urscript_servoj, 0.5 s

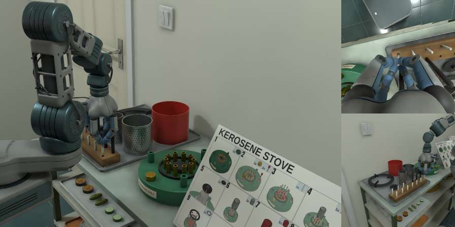R joints 42 -62 -9 143 0 47 0, 396 -33 101, 0 -1 -100, 94 35 0, 2, tips 0 -10 157, 11 0 157, 0 11 158, -11 0 157. Torso joints 577. Camera -439 -1031 752, 70 59 -40, 65 -76 2
servoj([0.7300, -1.0880, -0.1601, 2.4877, 0.0070, 0.8150, 0.0000])
rq_move(251)
set_thumb([0.000, -0.010, 0.157])
set_index([0.011, 0.000, 0.157])
set_middle([0.000, 0.011, 0.158])
set_ring([-0.011, 0.000, 0.157])
set_torso([0.577])

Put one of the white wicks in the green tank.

servoj([0.8699, -1.0901, -0.2828, 2.2211, 0.0100, 1.2057, -0.1418])
rq_move(255)
set_thumb([0.000, 0.000, 0.152])
set_index([-0.004, 0.000, 0.149])
set_middle([0.000, -0.005, 0.148])
set_ring([0.004, 0.000, 0.148])
